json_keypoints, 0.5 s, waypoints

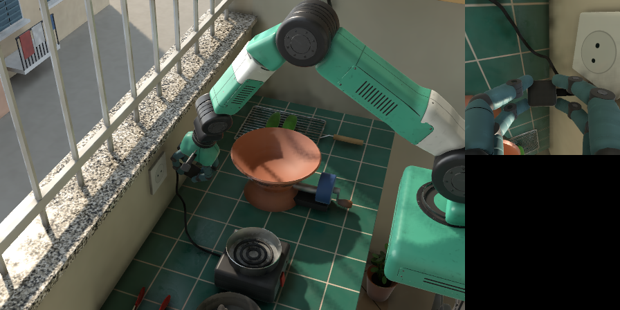R 670 -75 158, 33 -21 -92, 94 -2 34, 23, tips 19 -19 145, 18 20 145, -18 24 146, -18 -25 146. Camera 216 909 1073, 26 -74 -62, -94 -34 2
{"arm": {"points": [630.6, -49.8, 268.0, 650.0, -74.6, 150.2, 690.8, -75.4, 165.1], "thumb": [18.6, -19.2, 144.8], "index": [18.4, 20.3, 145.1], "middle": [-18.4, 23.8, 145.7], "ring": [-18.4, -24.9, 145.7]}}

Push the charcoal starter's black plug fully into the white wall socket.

{"arm": {"points": [625.0, -4.7, 253.6, 652.8, -78.7, 162.2, 676.6, -62.8, 161.1], "thumb": [18.5, 15.1, 124.3], "index": [18.4, -28.6, 110.2], "middle": [-18.4, -27.9, 109.4], "ring": [-18.4, 28.3, 109.4]}}
